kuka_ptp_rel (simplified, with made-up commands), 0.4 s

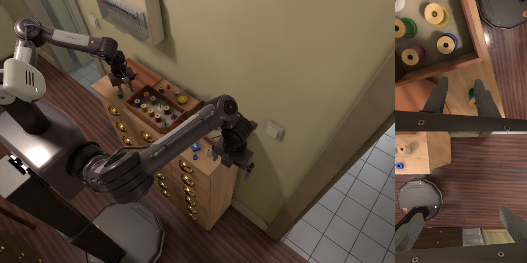R joints 7 140 -15 96 -78 49 91, 348 -529 279, 0 0 -100, 0 -100 0, 110. L joints 119 33 -122 101 -70 21 -142, 493 158 91, 1 0 -100, -88 47 -1, 37. Torso joints 882. Base. Camera -35 -699 1087, 44 35 -83, 59 -81 -2

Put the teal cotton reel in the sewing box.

R: PTP_REL {A1 -0.14, A2 -0.11, A3 -0.25, A4 -0.31, A5 0.10, A6 0.01, A7 -0.30}
L: PTP_REL {A1 -0.28, A2 8.44, A3 -3.45, A4 0.96, A5 -0.39, A6 -3.00, A7 -0.85}
